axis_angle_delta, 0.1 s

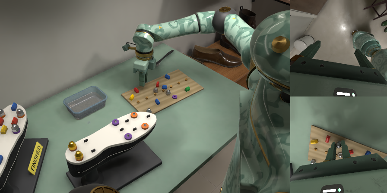R 489 -463 41, 1 1 -100, -10 -99 -2, 18. L 202 579 301, 0 0 -100, 0 -100 0, 110. Base. Camera 273 466 787, 16 -74 -66, -97 -23 2

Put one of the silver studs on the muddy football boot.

right position: 0.0 3.3 3.3; rotation: -0.02 0.04 1.00 6.5; gripper: 0.0
left position: 0.0 0.0 0.0
base: 0.0 0.0 0.0
